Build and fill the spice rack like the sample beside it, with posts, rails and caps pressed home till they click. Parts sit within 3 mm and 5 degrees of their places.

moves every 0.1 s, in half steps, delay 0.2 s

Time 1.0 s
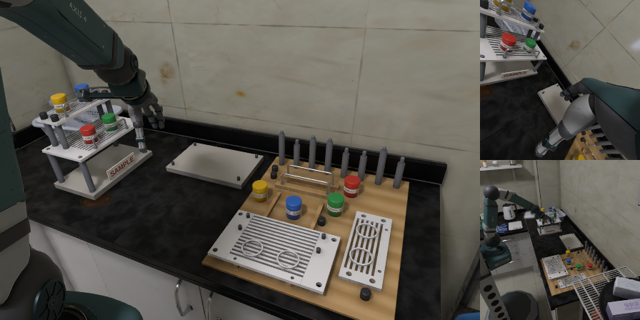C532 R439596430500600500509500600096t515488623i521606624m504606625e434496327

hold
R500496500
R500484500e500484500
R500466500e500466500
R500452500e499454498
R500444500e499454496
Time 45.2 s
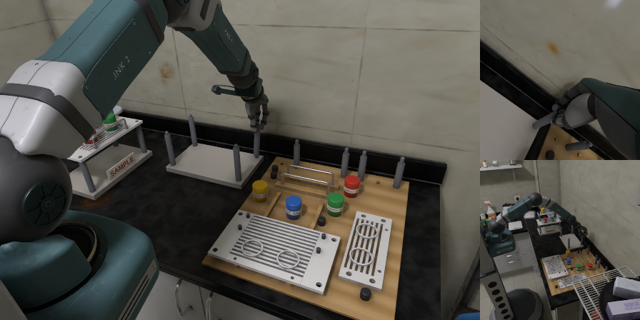C532 R506620481495600503548500588009t513535626i522559626m503560626e468515388

hold
R497504500t503515496i501492498m503496498
R493510498t504524491i500488495m503491495
R493516498500498500500t505532486i499484493m502487493
R496520498
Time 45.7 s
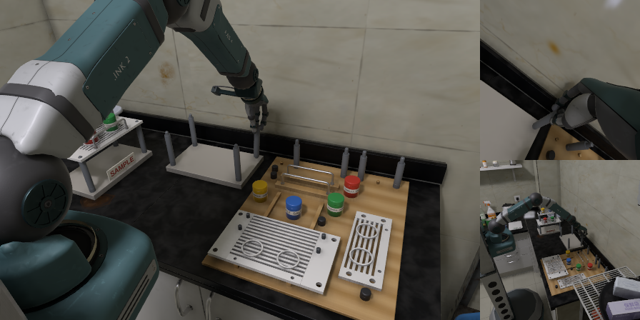C532 R505621480495600503548500588009t514536626i523559627m505561626e468515388

R498524497t503530487i497485494m499486494
R498530497
R498532497
hold
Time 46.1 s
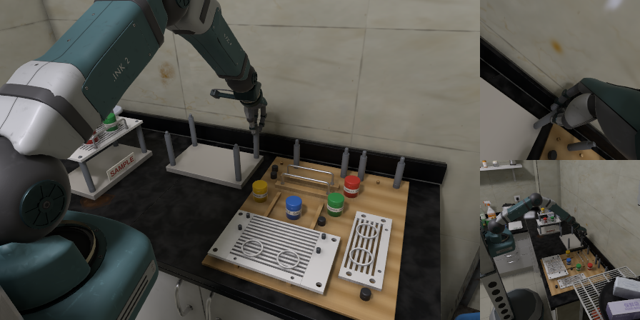C532 R505622480496600504547499588007t515537625i525557625m506561625e468516388

hold
hold
R500512500t502516495i498493498m501493498
R501498502t500499500i500499500m500499500
R501494502t500498500i500502500m500502500
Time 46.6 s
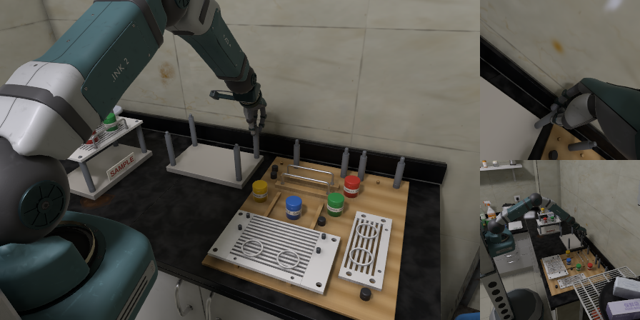C532 R504623480496600504547498588007t514537625i525557625m505561625e468516388

R501490502t500496500i500504500m499504500
R500474500t500489499i500510500m500511500
R505462496498500501500t501488498i499511499
R525460484490500500500t501494499i499506500m501503500
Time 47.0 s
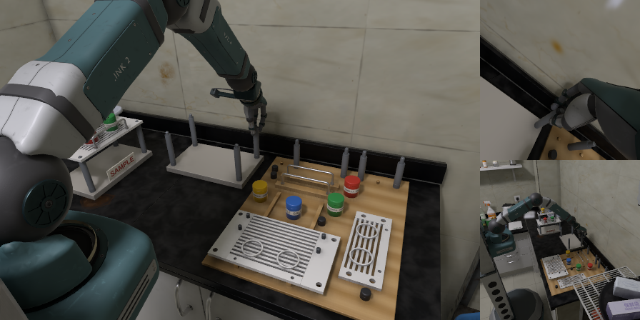C532 R505622480496600503547500588013t514533626i525560626m505563625e468515388

R551466468481498501500m501497500
R576484452472498503500t500502500i499499500
R592500443466498505500
R598510438466496508500
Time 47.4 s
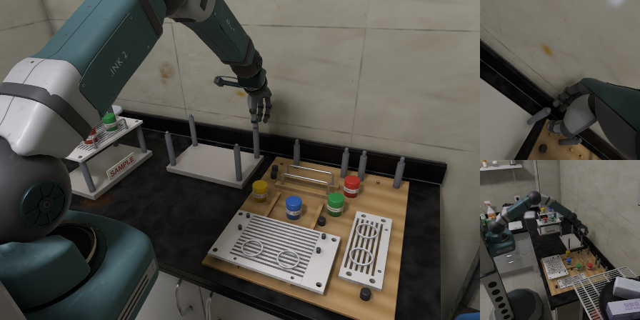C532 R510614477495600496547505588030t515524624i525569626m506570626e469512385

R598516438467494509500
R597526439468494511500
R591538441471494511500
R569558452478496511500
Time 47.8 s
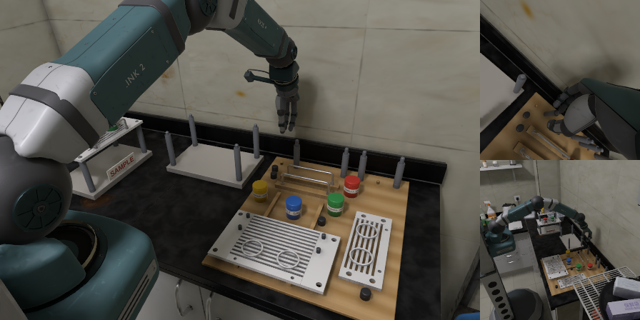C532 R526614465492597476544525586027t515526624i524568625m506568626e480520384

R544570465486498508500
R518564474
R502548479
R496526488
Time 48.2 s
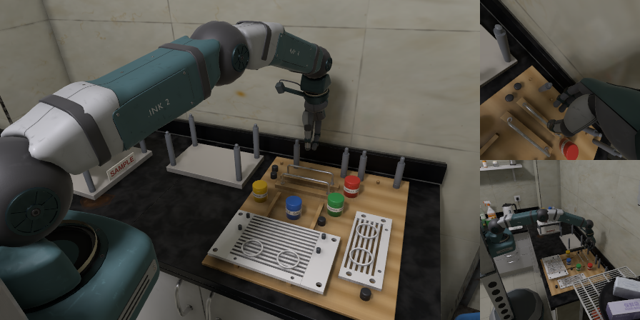C532 R542624454486590458539544581027t515526624i524568625m506568626e489541384

hold
R500502500
hold
hold
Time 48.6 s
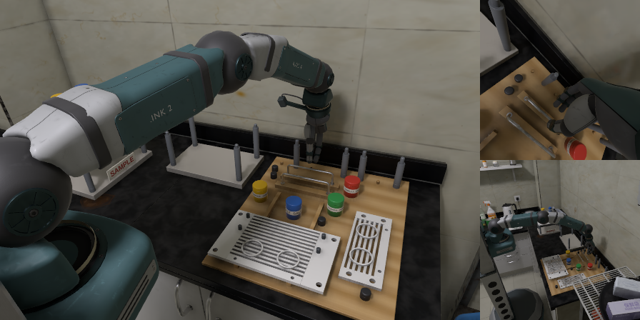C532 R543632450485589457538546580027t515526624i524568625m506568626e490542384

R498510494500502500500t500504500i500495500m500495500
R496520491
R496524488t500504500i500496500
R496520488t500501500
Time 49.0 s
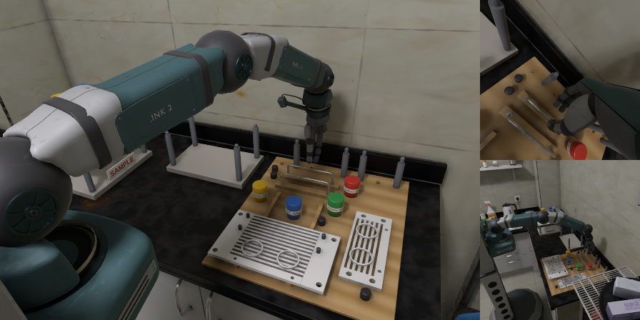C532 R543632450485589457538546580026t515526624i524567625m506567626e490542384

R497516492t500505499i500497499m500497499
R499510496t500501500i500499500m500499500
R499506498t500504499i500498499m500497499
Rt500499500i500501500m500501500
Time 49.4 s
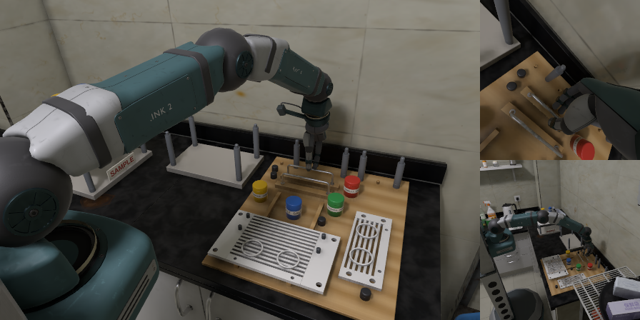C532 R542637448485589457539546580016t515531624i524562625m506562625e490541383

hold
hold
Rt500503501i500497501m500496501
Rm500496500
Rt500504500i500495500m500495500
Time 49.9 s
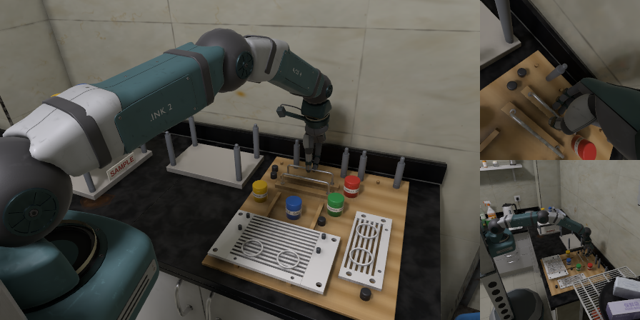C532 R542638448485589457539546580015t515531624i524562625m506562625e491541383

Rt500505500i500494500m500494500
Rt500505500i500494500
Rt500504500i500494500m500494500
Rt500503499i499498499m500498499
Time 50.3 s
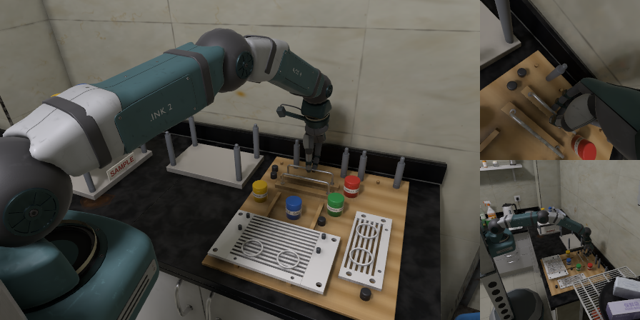C532 R542638448485589457539546580006t515536624i524557626m506556626e491541383

Rt500507497i499498498m500498498
Rt501508497
Rt501509497i499496499m500495498
Ri499495499
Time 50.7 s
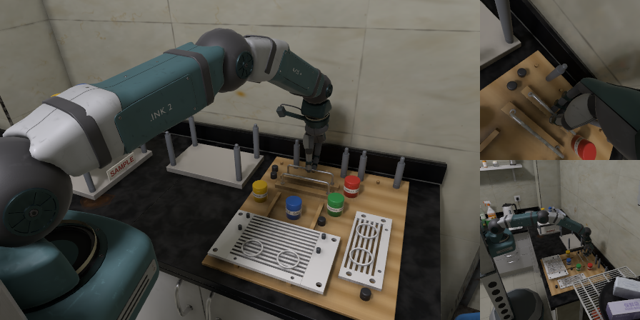C532 R542638448485589457539546580003t515536625i524554626m506554626e491541383

hold
hold
hold
hold
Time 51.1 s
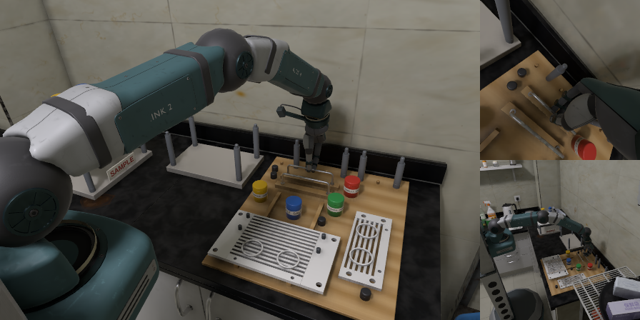C532 R542638448485589457539546580002t515537624i524554626m507554626e491541383

hold
R500496500
R502492499
R502486499
R499484498
R500482500
R500482500
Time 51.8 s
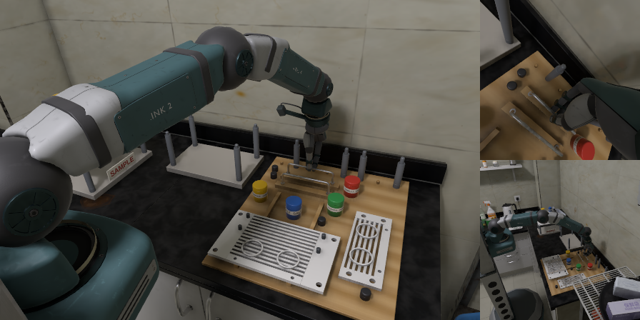C532 R542637447485589457539546580002t515537624i524554626m507554626e490540383

R500486500
hold
R500498500
hold
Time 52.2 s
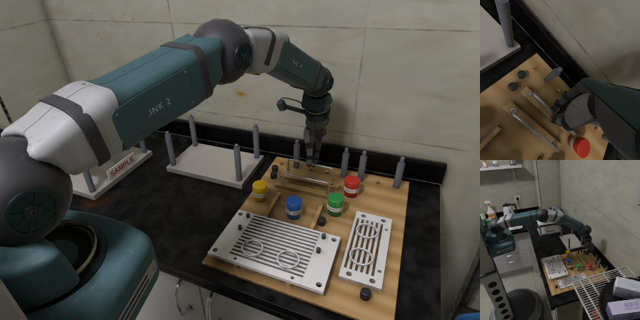C532 R542633447485589457539546580002t516537624i524554626m507554626e490537383

hold
hold
R499490498
R495476494
R490462480
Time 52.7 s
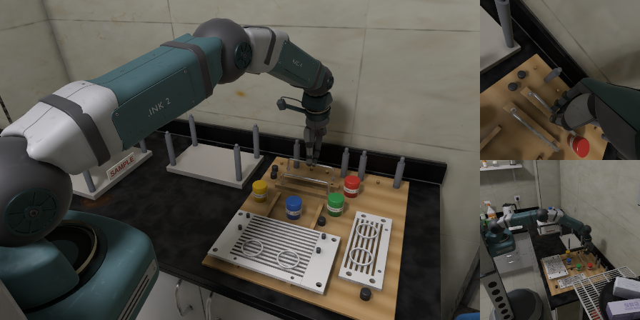C532 R542633447485589457539546580002t516537624i524554626m507554626e490537383

R483456463498498501500
R470460438
R457470418497496500500
R451480402497496500500
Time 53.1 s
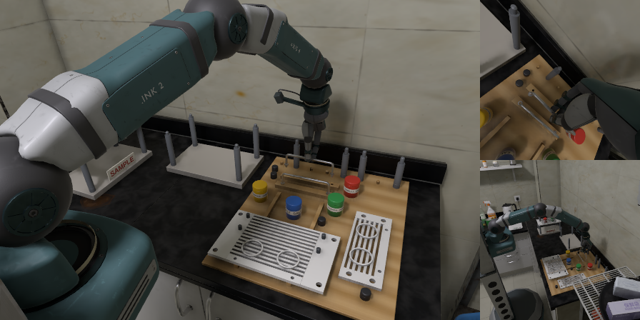C532 R540627443485589456539546580002t516537624i524554626m507554626e489527381

R450490398496496501500
R450496398
R450498401496498501500
R450496401
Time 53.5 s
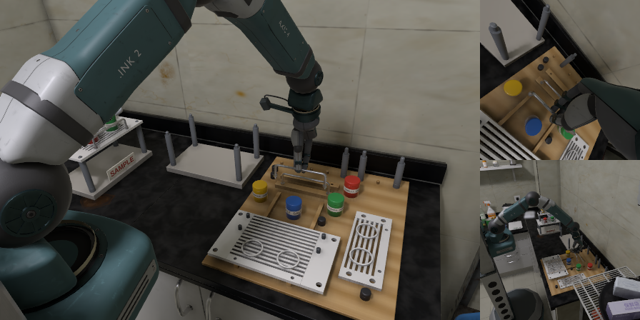C532 R529622422486588455536547580002t516537624i524554626m507554626e484507372

R450496398496498501500
R451496399
R451496399
R451498399497500502500
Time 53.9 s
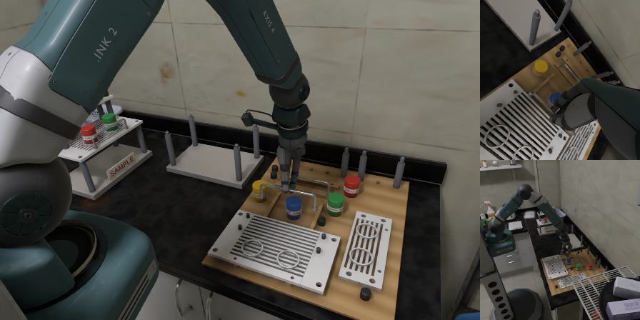C532 R518621401487587453535548580002t516537624i524554626m507554626e480494362

R451504399497500502500
R456516406497502502500
R463530418
R474542445498502501500
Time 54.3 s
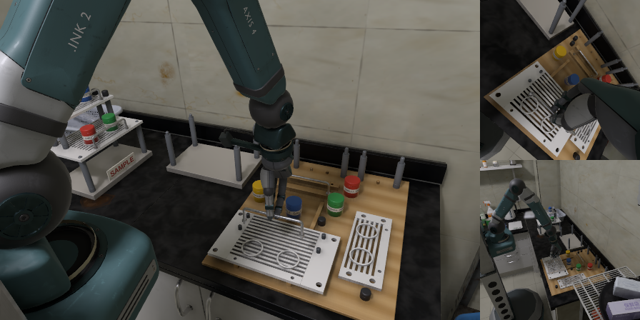C532 R508622380487587452535549579001t516537624i524554626m507554626e476486353

R485546469498502501500
R495538489
R500524497
R502510499
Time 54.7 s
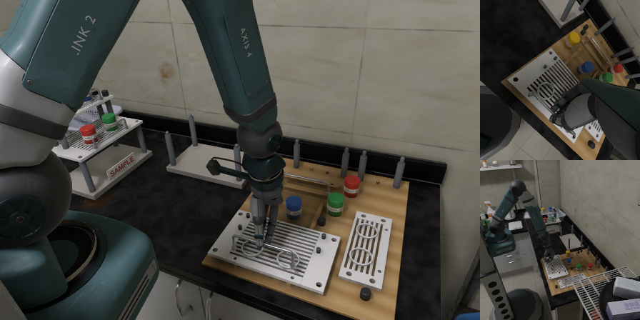C532 R503630370485586451536551578001t516537624i524554626m507554626e479487352

hold
R500500500
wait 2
R500506500
R499514498498500501500
R499512498
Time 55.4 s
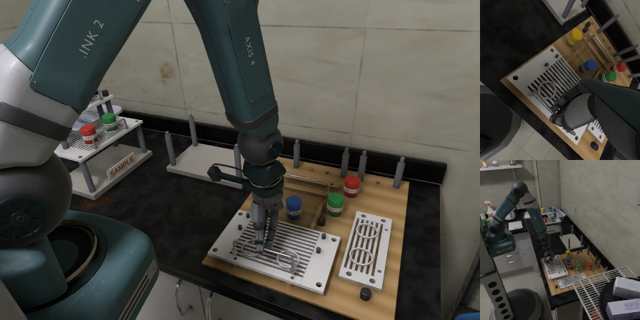C532 R503632370485586451536551578001t516537624i524554626m507554626e481489353

R500508500
R500506500
R500508500
R502510499
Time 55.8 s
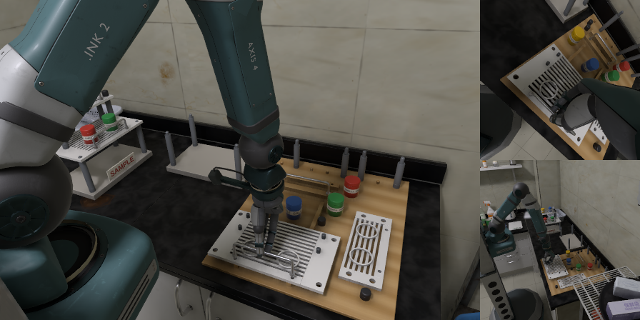C532 R503634370485586451536551578001t516537624i524554626m507554626e482491354

R500510500
R500506500
Rt501508498i500497499
hold
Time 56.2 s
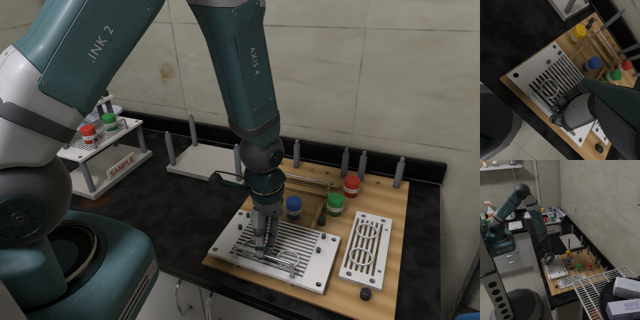C532 R503636370485586451536551578002t516537624i524554626m506553626e483492355

hold
Rt500505499i500499500m500498499
Rt500501500i499500500m500501500
Rt500498500i499502500m500502500
Rt500496500i500504500m500504500
Rt500496499i500505500m500505500
Ri500505500m500505500
Rt500501500i500504500m500504500
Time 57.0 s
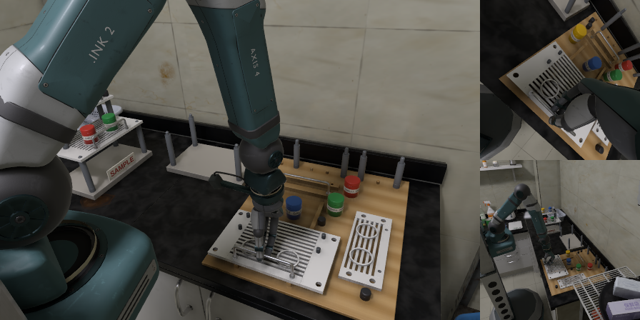C532 R503636370485586451536551578006t515533625i524555626m507555626e484492355

Ri500502500m500502500
R501496502
R502490503
R503490508
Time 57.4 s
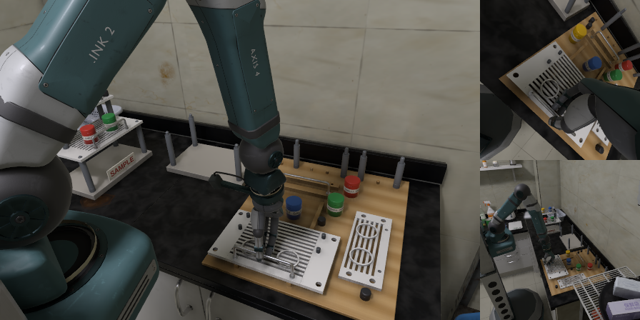C532 R503636370485586451536551578013t515532625i524560626m507560625e484492355

R503494510500498500500
R503502508
R501508504
R501512502
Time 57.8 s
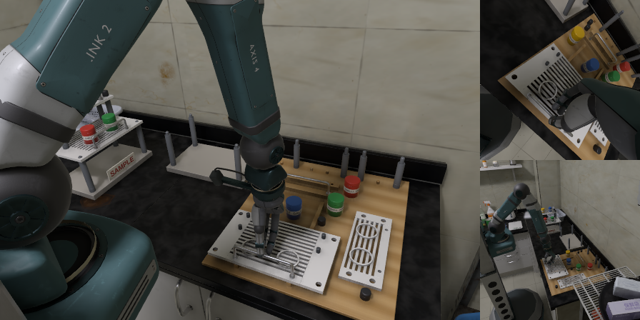C532 R504635371485586451536551578012t515533625i524560626m507560626e483491355

R500514500
R500514500t500502499
Rt500504499
R500506500
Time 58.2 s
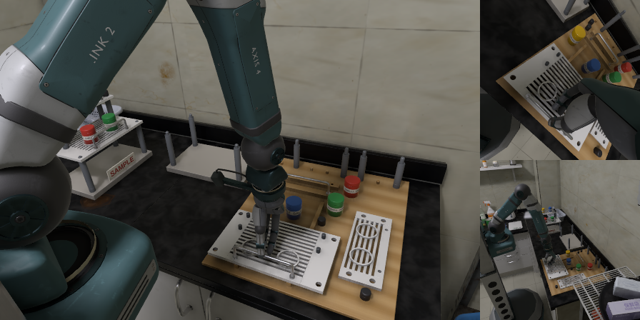C532 R504636372485586451535551578015t515530625i524560626m507560626e484493356

Rt501506499
hold
R500496500t500495499i500507500m500507500
R501492502t500492499
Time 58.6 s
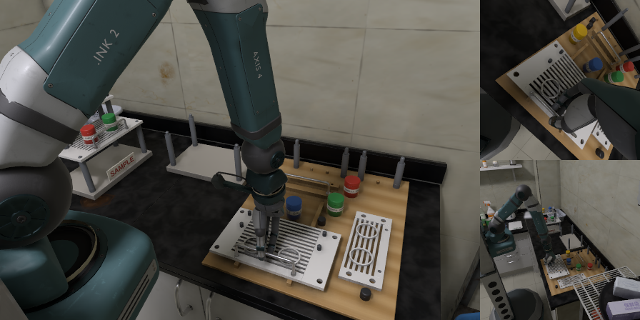C532 R504638371485586450535551578012t515533624i524560626m507560626e484494357

R501486502t500492500m500506500
R500482500
R499476498
R500468500498502501500
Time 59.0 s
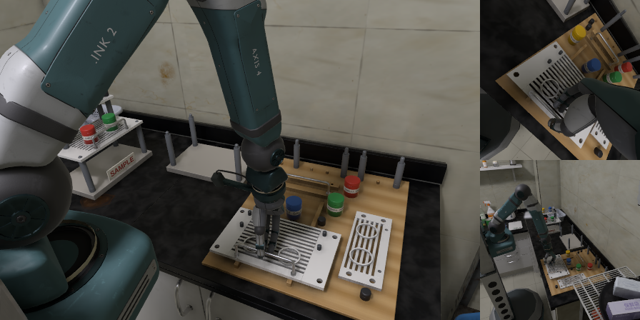C532 R504636372485586451535551578025t515527624i524567626m507567625e483492356

R504468499498514504500
R510478500497534510500
R516492501495550511500
R518504501494558512500
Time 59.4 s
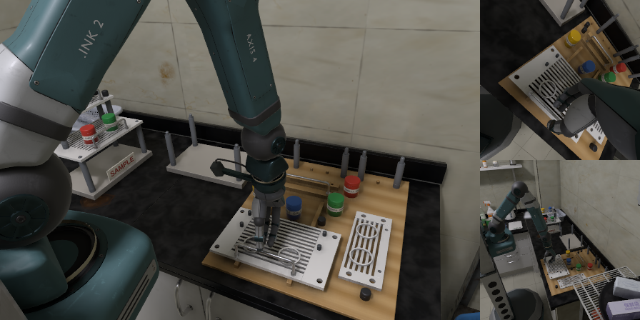C532 R504630372483585451537552577027t515525624i524567626m507568626e480488353

R516510498495552511500
R512512499496542508500
R507508500496526505500
hold
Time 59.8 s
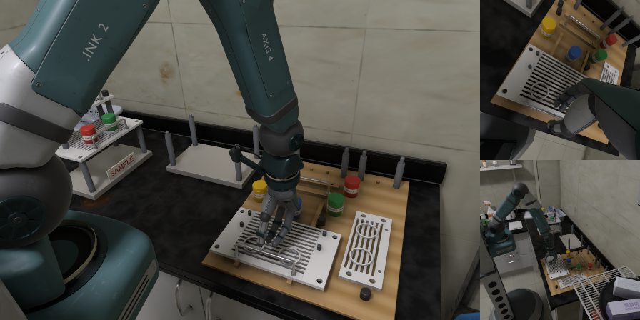C532 R506630372459581459558558557027t515525624i524567626m507568626e484491352

R500500500500502500500
hold
hold
hold
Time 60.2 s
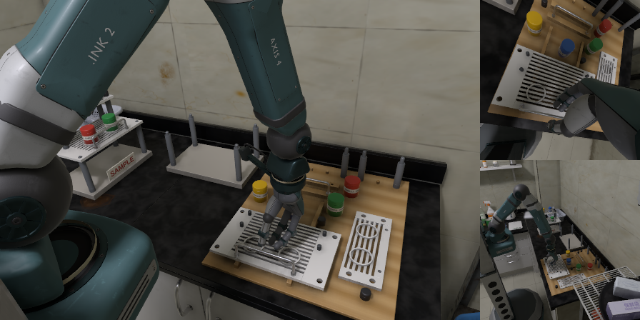C532 R507631372452580463563561549027t515525624i524567626m507568626e485492353

R492512496
R485524489500502500500
R481530487
R482528486
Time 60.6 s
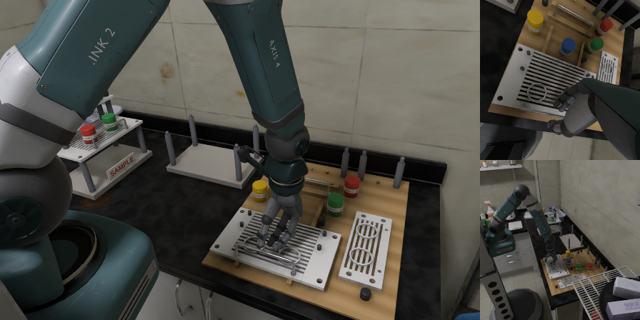C532 R506633371452580463563560549027t515525624i524567626m507568626e486492353

R485524489
R489520491
R491514494
R495510496
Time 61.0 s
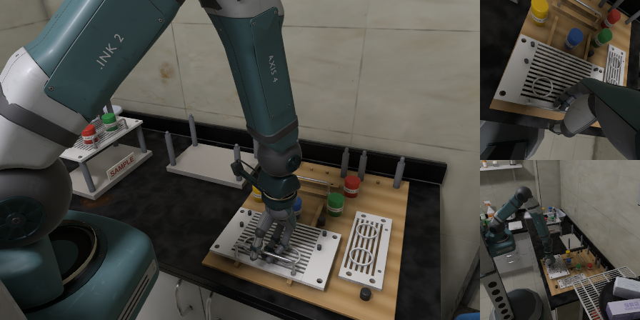C532 R502638369452580463563561548027t515525624i524567626m507568626e488495354

R496506498
hold
hold
hold
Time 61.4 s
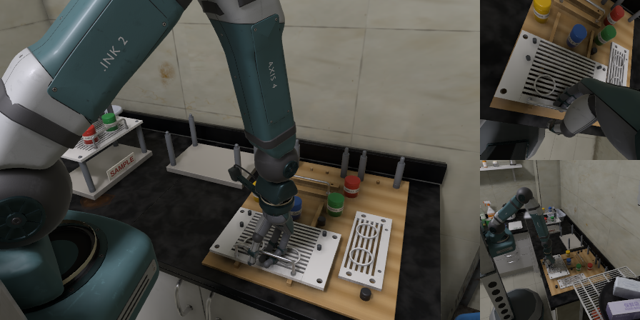C532 R501640368452580464563560548027t515525624i524567626m507568625e489497355

Rt500505500i500494500m500495500
hold
Ri500493500m500495500
Rt500504501i500493500m500495500
Ri500493500m500495500
Rt500504500i500493499m500494500
